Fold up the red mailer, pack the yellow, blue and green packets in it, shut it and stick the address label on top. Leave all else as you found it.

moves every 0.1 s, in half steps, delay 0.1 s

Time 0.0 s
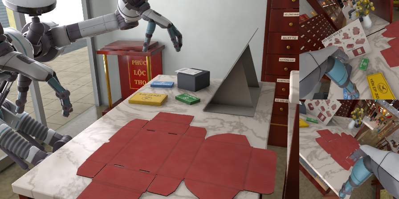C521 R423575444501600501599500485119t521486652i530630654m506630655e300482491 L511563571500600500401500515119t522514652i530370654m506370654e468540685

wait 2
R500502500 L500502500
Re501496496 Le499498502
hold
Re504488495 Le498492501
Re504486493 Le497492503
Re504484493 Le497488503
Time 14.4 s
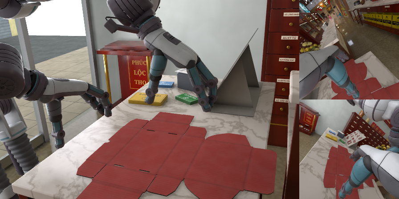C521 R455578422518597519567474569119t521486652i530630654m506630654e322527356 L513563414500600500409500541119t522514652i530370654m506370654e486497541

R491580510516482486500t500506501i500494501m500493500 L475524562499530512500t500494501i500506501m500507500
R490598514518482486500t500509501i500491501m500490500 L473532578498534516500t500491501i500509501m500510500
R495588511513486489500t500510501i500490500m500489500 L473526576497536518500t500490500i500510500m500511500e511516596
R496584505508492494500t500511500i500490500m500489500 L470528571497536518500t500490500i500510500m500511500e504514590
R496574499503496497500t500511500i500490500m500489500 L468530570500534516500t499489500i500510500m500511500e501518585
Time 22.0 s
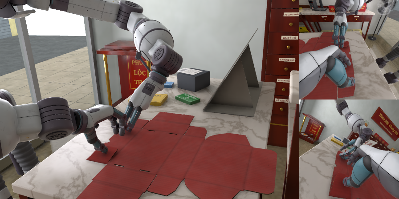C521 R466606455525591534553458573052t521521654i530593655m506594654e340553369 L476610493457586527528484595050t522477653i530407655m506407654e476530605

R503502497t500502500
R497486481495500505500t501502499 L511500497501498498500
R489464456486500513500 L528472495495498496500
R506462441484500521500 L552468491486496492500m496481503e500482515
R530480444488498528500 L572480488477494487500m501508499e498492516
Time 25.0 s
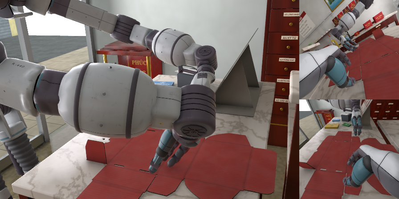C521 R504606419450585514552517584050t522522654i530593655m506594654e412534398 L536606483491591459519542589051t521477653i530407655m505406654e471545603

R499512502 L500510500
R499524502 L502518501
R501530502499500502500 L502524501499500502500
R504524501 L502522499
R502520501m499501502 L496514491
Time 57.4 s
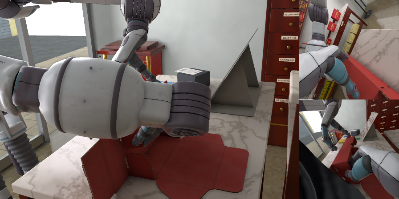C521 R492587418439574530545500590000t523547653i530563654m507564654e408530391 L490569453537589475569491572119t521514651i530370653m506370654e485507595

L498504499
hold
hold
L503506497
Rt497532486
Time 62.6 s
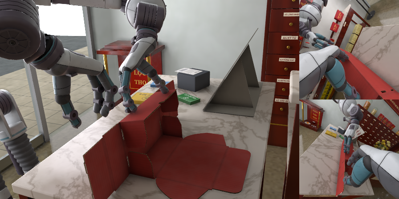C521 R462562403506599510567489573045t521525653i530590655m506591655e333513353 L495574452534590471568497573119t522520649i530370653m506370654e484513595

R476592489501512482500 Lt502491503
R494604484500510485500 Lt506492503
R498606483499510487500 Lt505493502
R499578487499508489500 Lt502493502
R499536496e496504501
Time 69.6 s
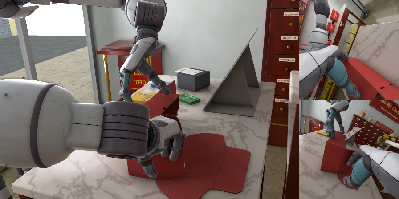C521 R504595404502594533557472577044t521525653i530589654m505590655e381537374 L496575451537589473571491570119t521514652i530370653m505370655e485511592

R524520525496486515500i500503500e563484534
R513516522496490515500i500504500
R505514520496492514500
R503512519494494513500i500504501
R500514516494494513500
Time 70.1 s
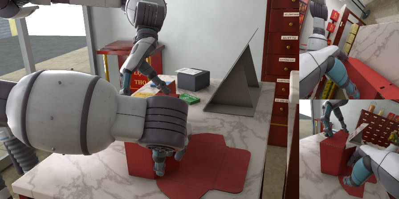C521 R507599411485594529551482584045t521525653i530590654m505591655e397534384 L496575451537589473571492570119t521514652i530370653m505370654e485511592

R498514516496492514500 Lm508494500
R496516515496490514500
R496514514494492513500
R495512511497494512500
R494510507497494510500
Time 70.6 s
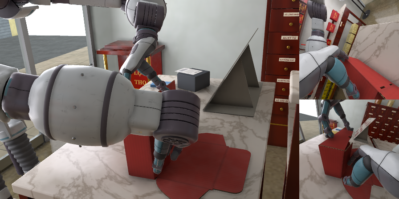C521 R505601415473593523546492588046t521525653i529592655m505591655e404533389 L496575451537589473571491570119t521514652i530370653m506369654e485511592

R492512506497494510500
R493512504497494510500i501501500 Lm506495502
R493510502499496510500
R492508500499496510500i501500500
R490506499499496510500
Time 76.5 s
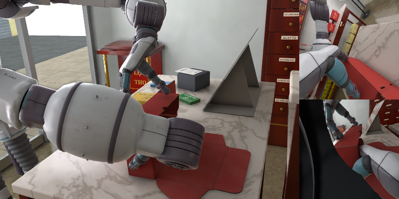C521 R487606420438573528542500591003t522549651i530573652m506573652e409537396 L496575451537589473571492570119t521514652i530370653m506370655e485511592

hold
Lm506494500
Rt502527488m500490495
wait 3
Ri500492498
hold
hold
Rm501489494 L502540494519500491500
L502544494522500487500
R505504495
R504504493
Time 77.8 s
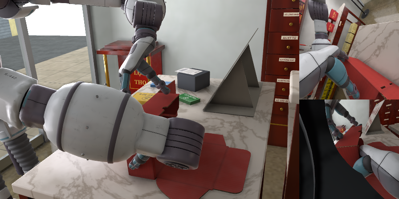C521 R487606420438573528542500591003t522550651i530573653m506574652e409537397 L496574451539588474571489569119t521514652i530370653m505370654e485510591

R502504492 Lm507493501
R501504490t502526489m501488494 L503546497
R501504488 Lm508494502
R500504485 Lm508494502
R498504485t501524489i499490496m500486493
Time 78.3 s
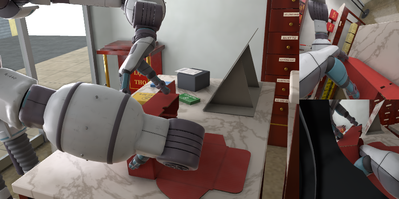C521 R487606420438573528542500591003t522551651i530575653m507575652e409537396 L496575451539588473571490569119t521514652i530370653m505369654e485510591

R498504483
Lm509496502
R503504490 Lm509498502
R505504495
R508504500 Lm510499502
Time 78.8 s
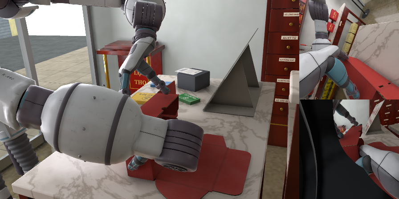C521 R486606419438573529542500591003t521551651i529575653m506575652e408537396 L496575451539588473571490570119t521514652i530370653m505366654e485511591

R509504505 Lm510500502
R511504507 Lm510500502
R511504507 Lm510500501
Ri500492498m501486493
hold
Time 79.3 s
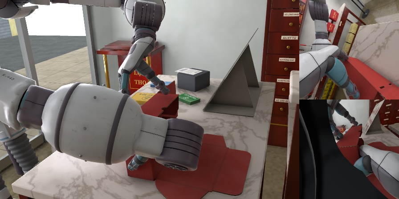C521 R486606419438573528542500591003t521549652i529573652m506573652e408537396 L495575450539588473571490570119t521514652i530370653m505369654e485511591

hold
L506510502t500498500i500505501m505502501
L507474504t500495501i500508501m502506501
L514452518515498498500t500492501i500510501m499512500e505452495
R504504501500500500500 L520440541505494505500t500491501i500510500m497512500e495458532
L526460571498490514500t500490501i500510500m498511500e485486569
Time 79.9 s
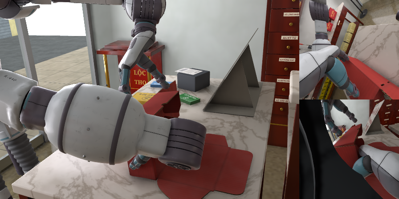C521 R488606420438573528541500591003t522549652i529573653m507573652e409537396 L497569452539589478571486569113t522509653i530378655m508374655e486506591

L531484591492488523500t500489500i500510500m499510500e476510589
L537496599489488526500t500490500i500505500m500511500e467520597
R502506501498500499500 L541494598489486526500t500496500i500504500m500505500e463518596
R502504499492500490500 L540496598489486526500t500497500m500504500e461518589
R503502497487500478500 L538498597488486528500t500494500i500505500e461520583
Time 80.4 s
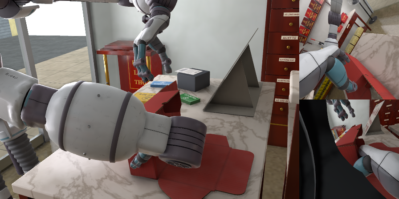C521 R488605420439574528541500591003t522549652i529573653m506573651e409537396 L504561476525593474563504577084t522494653i530390655m506390654e478506614

R504496495488500470500t500526489i500494498m500486492 L538494597488486528500t499500500i500501500e459516576
R504496495488500470500 L537500599489488526500t500499500i500501500m500501500e459516567
R505498495486500469500 L541508598486488527500t500501500i500498500e458518561
R507500498486500469500 L544524595484488529500e463522550
R505502497486500469500 L549542588483488531500e469530537
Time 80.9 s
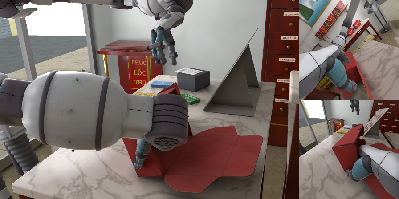C521 R491604418460590518541500591003t522550652i529574653m505573651e397534383 L513559502505593464550528582080t522492653i530393655m506392654e467510635

R505502495486500469500e452490462 L550554582481490530500e477538523
R504504495486500469500 L548566573480492528500e483544508
R504504495488500470500 L544576566481492526500
R505506495488500470500 L536590549483494522500e491572481
R505506495486500469500 L525602530489496518500e488592470
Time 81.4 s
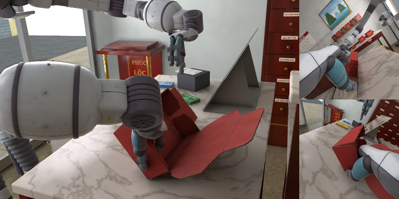C521 R493605417487599505540501592003t522550652i529575653m505573651e384532373 L525572523486584447532555578080t522492653i530392655m506392654e461520640

R505508495486500469500t499524489i500492498 L509608506495498509500e485598463
R505508495488500470500 L496602491499498504500e483590464
R504510495488500470500 L494566490e487556478
R503510497487498472500t498521491i500493498m501488494 L497528495
R502506499492498483500t498522490i500492497
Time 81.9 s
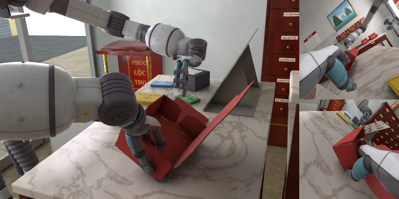C521 R496606415516598492540501591003t522550652i529575653m505572651e373532368 L527596525479578441525562574080t522492653i530392655m506392654e457542632

R500504500t499524489i500490497m501487493
Rt497518492i501494498m501490495
Rt497514494i501496499m501492496
hold
hold
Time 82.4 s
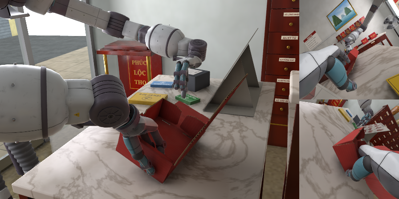C521 R497606415524597489540501592003t522550652i530575653m505573651e370533367 L527596525480579442525561575080t522492653i530392655m506392654e457542631

R498502501
R495500503 L498500501
R495500503t496515494i500494498m501491496
hold
hold
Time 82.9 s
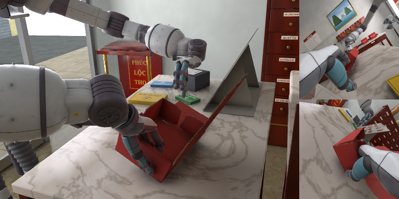C521 R496606415524597489540501592003t522550651i530576653m506573651e370533366 L527595526480579442525561575080t522492653i530392655m506392654e457542632

hold
Rt497520492i500491498m501489495 L515512481498508501500
Rt498523490i500489497m501488494 L531524461495514503500
R500502500500500500500t496517493i500493498m500490495 L537530448493516502500
Rm500490496 L533530447495516503500
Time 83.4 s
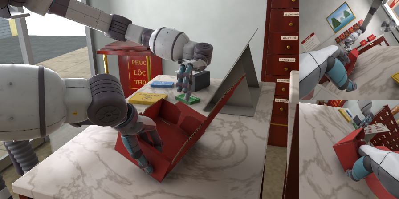C521 R496606415524597489540501592003t522550652i530575654m506573651e369533366 L532599519475576441530565570080t522492653i530392655m506392654e463547617

Rt497520492i499491497m500489495 L500526438493510504500e515536415
R498500499499500498500t497519493i499492498 L466522428490504506500
R493502504494500492500t496515494i500495498m501491496 L449516428493500504500
R490506508490500485500 L456506434496500501500
R490508508487500478500i500494498 L474500460
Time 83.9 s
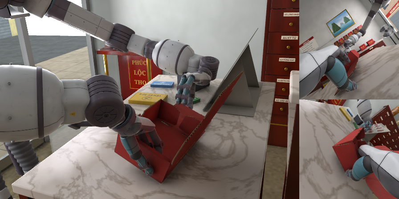C521 R496607416529594485540502592003t522550652i530576653m506573651e367533366 L526604501469571437532570564080t522492653i530392655m506392654e463556604

R488510505486500475500t496517493i500493498m500490495
R488510507486500475500
R489512509485500477500t496515494e469504492 L500502500
R489512509485498477500t497518493i500492498m501489495e473506493
R490510506487498480500t497521491i500490497m501488494
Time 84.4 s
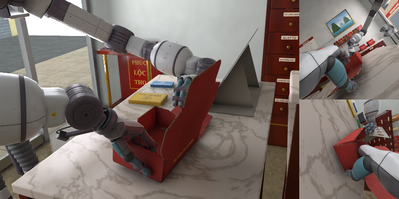C521 R494609417548584474541505591003t522550652i530576653m506573651e359534363 L525604499469571437532570564080t522492653i530392655m506392654e463557604

R493508504490500485500t498524489i500488496m501487493
R497504503492500490500
Rt498525489i500487496m501486494
R500502500499500498500 Lt499500500
hold
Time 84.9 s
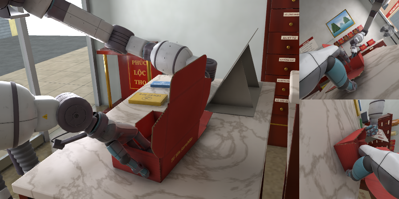C521 R493610417556576469542506591002t522550652i530575654m506572652e354537363 L525604499469571437532570564080t522493653i530392655m506392654e463557605

hold
hold
Lt500499500
L504488486507500498500t500501500i500503500m500503500
L509468461517502492500i500507500m500507500e525464490
L507450450520504489500i500510500m500510500
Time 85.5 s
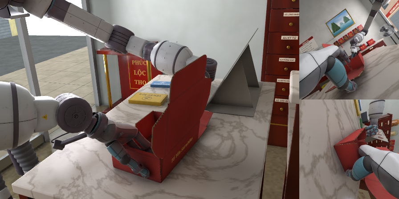C521 R493610417557576469542506591002t522550652i530575654m506571652e354537363 L525602497470574440532568566080t521494653i530393655m506393654e466554604

Rt497525489m501486492 L497442460i500511500m500511500
R498504501 L483444471i500511500m500511500
L479442471i500511500m500511500
L476446466i500511500m500511500e506484510
L474454458i500511500m500511500
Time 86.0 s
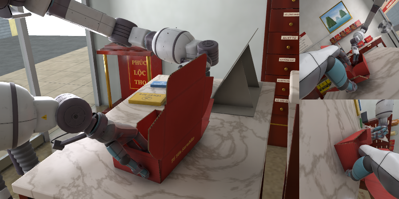C521 R493610417557576469542506591002t522550652i530575654m506571651e354537363 L523588488472579446536561571066t521495653i530409655m506409655e468549605

L471462453i500511500m500511500
L470470452i500511500m500511500
L469480454t500494500i500501499m500500499
L470488457t501484500i500504497m500500498e503500490
L474496460t501472498i500510495m500502497
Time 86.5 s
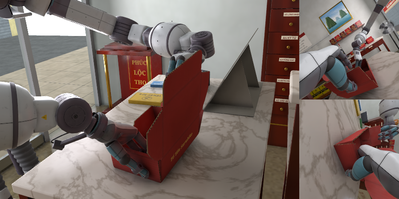C521 R493610417557576469542506591002t523550652i530575654m506570651e354537363 L516579476472579446536561571051t521495653i530424655m506424655e469547603

L477500463t502471497i500513495m500505497
Rt495526488 L477508465502500499500t501485498i500506498m500503499
L477514465510498494500t500490498i500508500m500509500
L477522465515500492500t500496499i500505501m500508501
L477530463517500490500t499499500i500503501m500505501
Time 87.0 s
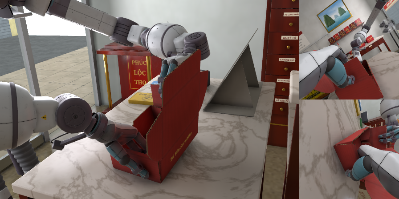C521 R493610417556576469542506591003t522549652i530574654m507569651e354537363 L510580466474582449537558573022t523472652i530433651m506427652e471547600

Ri499491497 L478534465517500492500t499500501i500497502m500499502e514486479
L485534473512500493500t499497500e511488482
L494530486512502493500
L501526498515500490500t500485499i500506499m500504499
L503528503522500487500t499485499
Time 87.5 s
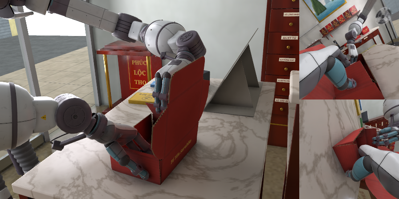C521 R493610416556576468542507591003t521548653i529573653m507569651e354537363 L506588461482592465542539582034t523485653i530430654m506431654e475540596

L503526505527502487500t499486499i499510498
L503524503529502485500t499490499i499508498
L502522501529500483500t500494500i499506499m500500501
L501518498529500483500e521458470
L501516496531500486500e521456462
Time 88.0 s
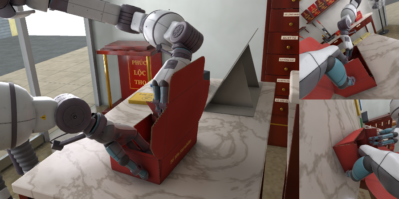C521 R492610416556576468542507591003t521548653i529573653m507569651e354537363 L507591463495599490545512589020t523475652i530435654m506435653e480532591

L502512499524500488500
hold
Lt499498500
hold
hold
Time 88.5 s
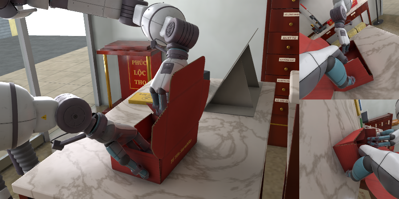C521 R493610417556576469542507591003t521548652i529573653m507570651e354537363 L508592463503600507545492589019t522475653i529437654m506434654e483525586

hold
hold
R500500500500500500500 L500500500500500500500
hold
Lt500492500i500503500m500505500
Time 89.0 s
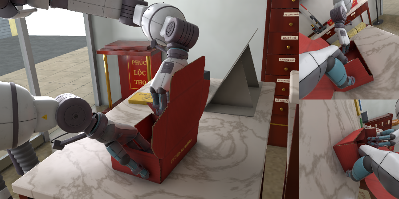C521 R493610417556576468542507591003t521548652i529573653m507570651e354537363 L508592463503600507545492589019t522475653i529437654m506434654e483524586

Li500504500
hold
Li500503499
L501506498
L501512496
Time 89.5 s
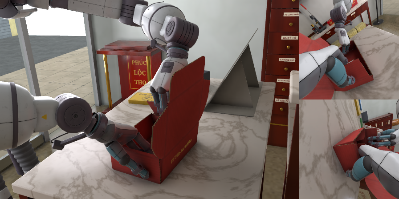C521 R493610417556576468542507591003t521548652i529573653m507570651e354537363 L508592463504600507545492589015t522474654i529440654m506439654e483524586

L503512497498502501500i500499500
L502512499
hold
Lt498493499i500501500
Lt498494499
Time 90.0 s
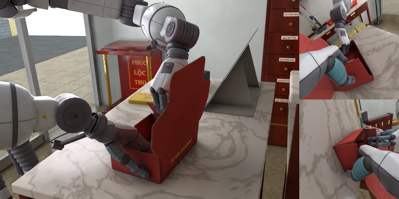C521 R493610417556576468542507591003t521548652i529573653m507570651e354537363 L508592463504600507546493589015t523474654i529439654m506439654e483525585

Lt501500500i500492501m500491500
Lt500499500i499492501m501491500
Lt500499500i499488503m501491500
Li499482504m500490500
Li500482503m500490501
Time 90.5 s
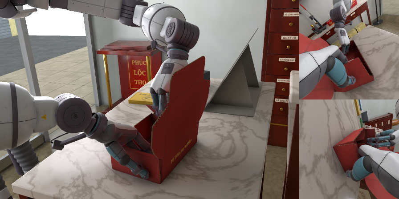C521 R492610417556576468542507591003t521548652i529573653m507570651e354537363 L508592462503600506546493589024t523475653i529431656m507431654e483525585

Li500486501m500489501
Li500486501m500487502
Li500484500m500487501
Li501484500m500487501
Li501486499m500487501
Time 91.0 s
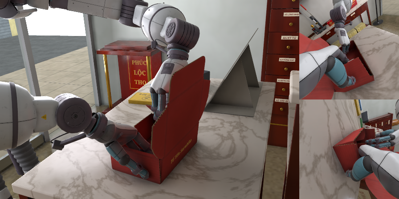C521 R493610417556576468542507591003t521548652i529573653m507570651e354537363 L508592462503600506546493589046t524476653i528405659m507413655e483525585

Li501486498m500487500
Li500490499m499487500
Lm499487499
L501496498493498504500m499487499
L498478493478498511500m500489499
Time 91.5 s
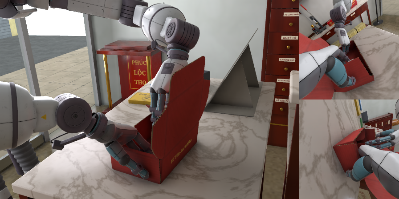C521 R493610417556576468542507591003t521548652i529573653m507570651e354537363 L508592463503600506546493589067t523476653i529385657m506393656e483525585

L493472488469498516500
L488480484466498518500
L488494484468500518500
L491508487469500516500e479550515
L497516495469500516500
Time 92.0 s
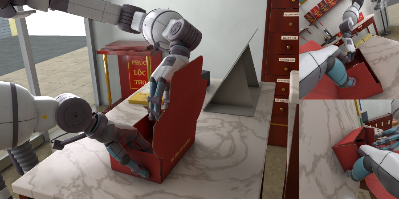C521 R493610417556576468542507591003t521548652i529573653m507570651e354537363 L505587458491598482544521588075t523479654i529386658m506382655e479534591

Rt498528488i501492497 L504520509471500517500
L507516512476500512500
hold
L501506502495500503500
hold
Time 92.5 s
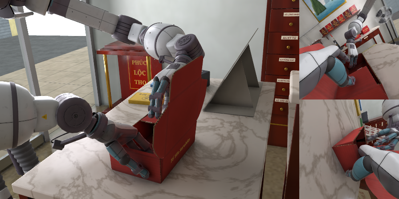C521 R493610417556576468542507591003t521549652i530574653m507571651e354537363 L505589458481590461540543581070t523474653i529386658m506382655e474545595

hold
L500504500i501494498m500516499
Rt497521491i499494498m500489495 Li501515501m499514501
Rt497517493i500496498m500491496 Li503518501m498514500
Li502518501m499512500
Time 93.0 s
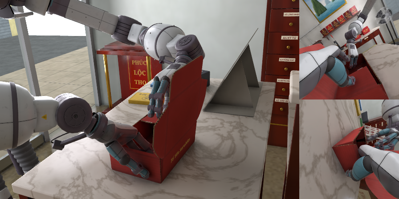C521 R493610417556576468542507591003t521549652i530574654m506571651e354537363 L505589458480590460540544580064t523474653i530386657m506393655e473545594

Rt498521492i500493498m501489495 Li501518499m500513500
Rt498524490i500491497m501488494 Li499518498m501512500
Rt499527488i499489496m501487493 Li499518497m501512499
Rt498524489i500491497m500488494 Li499517496m501513498
Rt497518493i500495499m500491496 Li499517495m500513498
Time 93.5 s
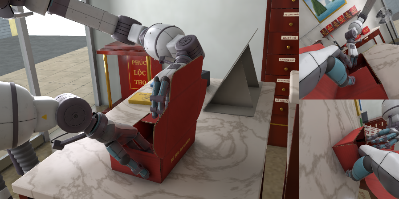C521 R493610417556576468542507591003t521549652i530574653m507571651e354537363 L505589458480590460540544580039t523473653i531418656m505411655e473545594

Rt497517493 Li499515495m500512498
Rt498519492i500494498m500490495 Li499512496m500512497
Rt498518493i500495498m500491496 Lm501512497
Lm501512496
hold
